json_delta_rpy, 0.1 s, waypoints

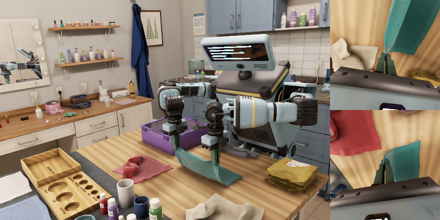R 571 -71 124, -1 0 -100, -100 0 1, 5. L 571 161 124, 0 0 -100, -100 1 0, 5. Base. Camera 1304 771 619, -61 -75 -27, -76 64 -7

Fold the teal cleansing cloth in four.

{"right": {"position": {"x": 7.2, "y": 0.0, "z": -5.8}, "rotation": {"roll": 0.0, "pitch": -0.4, "yaw": 0.1}, "grip": 0.03}, "left": {"position": {"x": 7.2, "y": 0.0, "z": -6.0}, "rotation": {"roll": 0.4, "pitch": -0.8, "yaw": 0.1}, "grip": 0.03}, "base": {"forward": -0.1, "left": 0.0, "turn_left": 0.0}}
